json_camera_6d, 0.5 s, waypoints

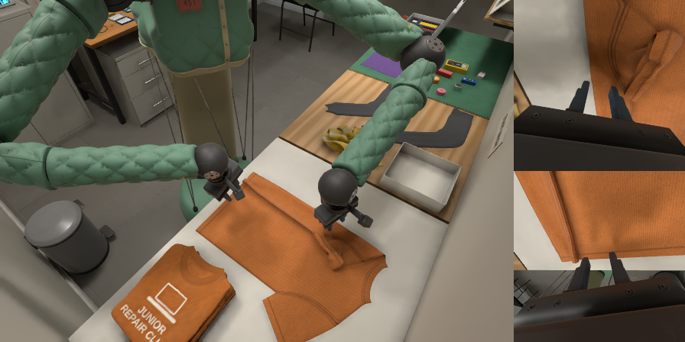R -75 64 897, 18 43 88, -58 77 -26, 36. L 227 149 848, 19 54 82, -83 54 -16, 36. Base. Camera 1586, 0 -64 -77
{"right": {"position": [-0.075, 0.064, 0.897], "rotation": [0.795, 0.467, -0.388, -0.580, 0.773, -0.258], "gripper": 0.036}, "left": {"position": [0.227, 0.149, 0.848], "rotation": [0.525, 0.652, -0.548, -0.829, 0.537, -0.156], "gripper": 0.036}, "base": [0.000, 0.000, 0.000]}

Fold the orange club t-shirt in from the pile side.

{"right": {"position": [-0.145, 0.140, 0.845], "rotation": [0.795, 0.466, -0.389, -0.607, 0.620, -0.497], "gripper": 0.036}, "left": {"position": [0.156, 0.187, 0.817], "rotation": [0.541, 0.646, -0.539, -0.822, 0.541, -0.177], "gripper": 0.036}, "base": [0.000, 0.000, 0.000]}
